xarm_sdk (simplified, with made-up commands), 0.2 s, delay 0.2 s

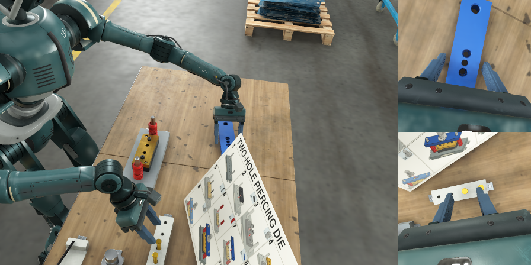R 605 -298 106, 45 11 -89, 24 -97 0, 46. L 649 206 18, 20 -47 -86, -91 -40 1, 74. Base. Camera 876 -784 925, -24 71 -66, 93 37 6
right.set_servo_cartesian([604.7, -297.6, 106.0, 179.9, -27.6, 14.0])
right.set_gripper_position(357)
left.set_servo_cartesian([649.1, 206.2, 18.1, 179.6, -30.6, -66.0])
left.set_gripper_position(570)
base.move(0.0, 0.0, 0.0)

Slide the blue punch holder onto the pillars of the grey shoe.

right.set_servo_cartesian([604.6, -297.6, 106.1, 179.9, -27.6, 14.0])
left.set_servo_cartesian([649.1, 206.2, 18.1, 179.7, -30.5, -66.0])
left.set_gripper_position(261)
